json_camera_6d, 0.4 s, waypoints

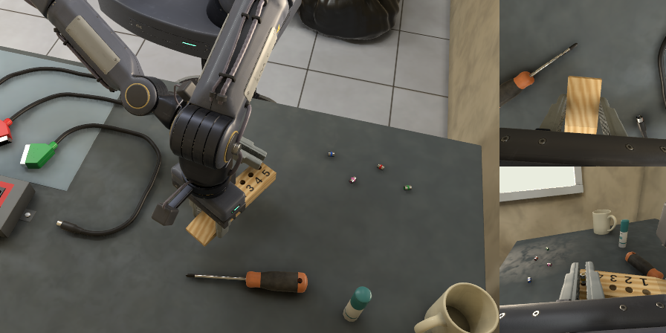R 12 -14 822, 87 49 -5, -44 73 -52, 8. L -65 88 789, -3 56 83, -74 -57 36, 43. Camera 779, 3 -56 -83
{"right": {"position": [0.012, -0.014, 0.822], "rotation": [0.218, -0.474, -0.853, -0.441, 0.732, -0.520], "gripper": 0.008}, "left": {"position": [-0.065, 0.088, 0.789], "rotation": [-0.671, 0.600, -0.434, -0.740, -0.569, 0.358], "gripper": 0.043}}

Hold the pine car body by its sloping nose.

{"right": {"position": [0.012, -0.013, 0.824], "rotation": [0.219, -0.474, -0.853, -0.440, 0.732, -0.520], "gripper": 0.000}, "left": {"position": [-0.065, 0.088, 0.789], "rotation": [-0.672, 0.601, -0.433, -0.740, -0.569, 0.358], "gripper": 0.034}}
